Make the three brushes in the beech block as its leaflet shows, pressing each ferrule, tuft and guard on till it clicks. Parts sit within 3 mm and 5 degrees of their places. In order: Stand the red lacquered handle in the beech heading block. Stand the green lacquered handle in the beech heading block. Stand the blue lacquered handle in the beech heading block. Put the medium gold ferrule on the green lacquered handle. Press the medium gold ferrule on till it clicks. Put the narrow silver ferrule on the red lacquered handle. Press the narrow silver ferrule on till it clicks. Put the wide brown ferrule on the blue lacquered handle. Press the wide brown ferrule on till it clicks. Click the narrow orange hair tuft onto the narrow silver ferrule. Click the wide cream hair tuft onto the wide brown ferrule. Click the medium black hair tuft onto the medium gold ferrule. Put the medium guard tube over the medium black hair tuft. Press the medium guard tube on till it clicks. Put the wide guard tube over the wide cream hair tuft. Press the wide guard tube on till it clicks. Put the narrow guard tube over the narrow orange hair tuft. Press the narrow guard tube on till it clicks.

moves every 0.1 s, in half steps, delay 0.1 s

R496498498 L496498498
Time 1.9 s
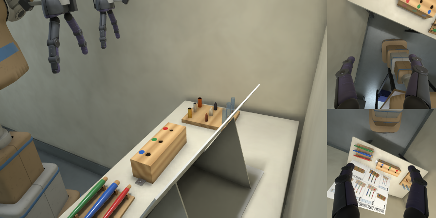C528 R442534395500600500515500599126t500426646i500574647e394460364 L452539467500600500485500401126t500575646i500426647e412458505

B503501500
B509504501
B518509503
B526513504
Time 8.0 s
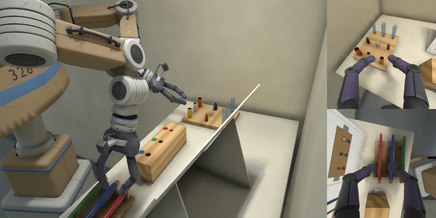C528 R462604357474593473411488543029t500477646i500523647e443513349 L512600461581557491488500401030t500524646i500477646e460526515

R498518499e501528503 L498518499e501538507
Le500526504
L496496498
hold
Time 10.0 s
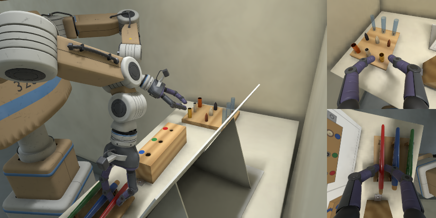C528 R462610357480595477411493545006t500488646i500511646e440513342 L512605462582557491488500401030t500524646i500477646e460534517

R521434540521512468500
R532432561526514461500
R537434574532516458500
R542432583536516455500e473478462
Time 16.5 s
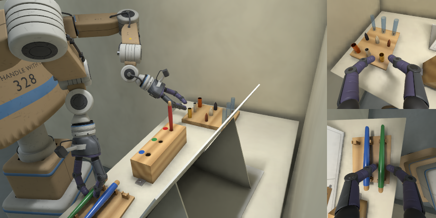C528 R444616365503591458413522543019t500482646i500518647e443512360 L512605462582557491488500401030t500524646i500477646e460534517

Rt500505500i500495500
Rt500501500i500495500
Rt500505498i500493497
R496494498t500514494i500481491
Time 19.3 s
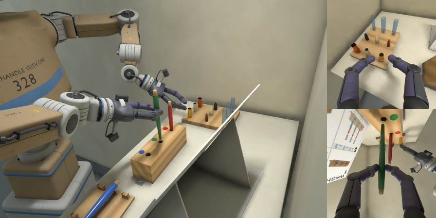C528 R489580405576536554442500582009t500487645i500513646e426538311 L512605461582557491488500401030t500524646i500477646e460534517

R499506502
R501514503501500503500
R498522504
R497526501
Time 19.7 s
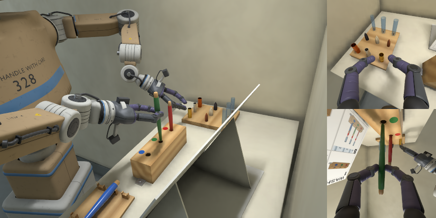C528 R489583405576536554442499582009t500487645i500513646e426541311 L512605461582557491488500401030t500524646i500477646e460534517

R497542501
R497558501
R497558501
R498548499e500532511
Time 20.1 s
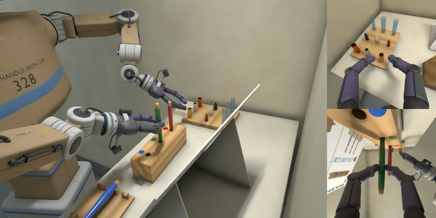C528 R489593405576537554442499582009t500487645i500513646e425549313 L512605461582557491488500401030t500524646i500477646e460534517

R497526501
R497508501
hold
hold
R497500501t500511495i500482492
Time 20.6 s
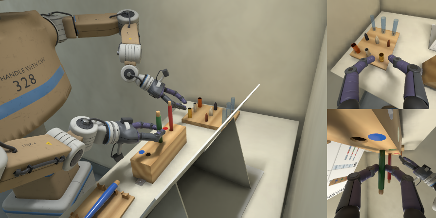C528 R489597405576536554442499582009t500487645i500513646e425551314 L512605461582557491488500401030t500524646i500477646e460534517

R496500498497500501500t500499500i500499500
R484492491490500507500t500498500i500502500
R473484483482500511500t500497500i500504500
R463474475473498516500t500490500i500510500
R459474470466496522500t500490500i500510500
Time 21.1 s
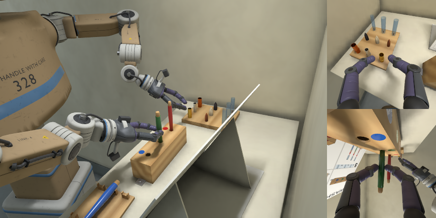C528 R487596403574543552442501582014t500485645i500515646e425547312 L512605461582557491488500401030t500524646i500477646e460534517

R459476460456496529500
R459480451449494534500t500497500e533348552
R458484442446494537500
R457492439442492540500
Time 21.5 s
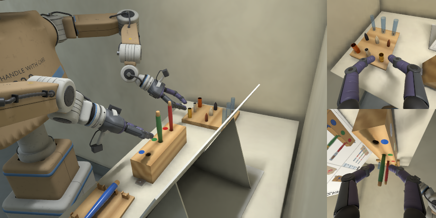C528 R477592394561570537437515576034t500475646i500525646e430516318 L512605461582557491488500401030t500524646i500477646e460534517

R455498440443490542500
R455504440447490544500
R456512443451488546500
R454520442452486548500
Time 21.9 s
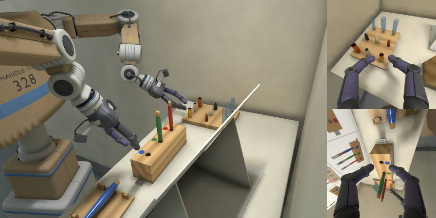C528 R468594380536593510426522564034t500474646i500525646e432503329 L512605461582557491488500401030t500524646i500477646e460534517

R453528444455486550500
R455534444458486549500
R456538447463486547500e531516567
R463538457471488540500
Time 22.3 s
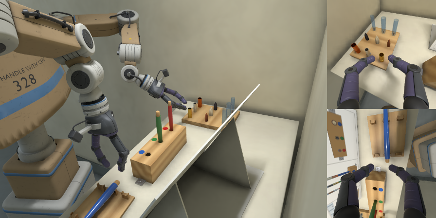C528 R459599369507599485415514551034t500474646i500525646e436503337 L512605462582557491488500401030t500524646i500477646e460534517

R473542468477490531500
R484540482486494522500
R493524492492496512500
hold
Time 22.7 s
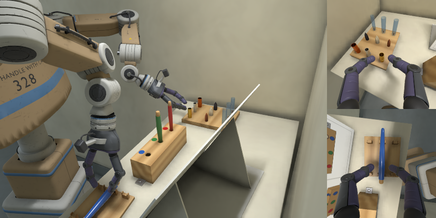C528 R454608362486594469410501544034t500474646i500525646e441509347 L512605462582557491488500401030t500524646i500477646e460534517

hold
hold
R495518496t500504500i500496500
R494536493498502499500
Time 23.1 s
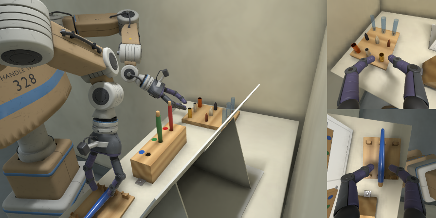C528 R453609362484593468410500543034t500474646i500525646e441510349 L512605462582557491488500401030t500524646i500477646e460534517

R494536493t500504500i500496500
R497520497t500504500i500496500
R496508498t500504500i500496500
Rt500504500i500496500
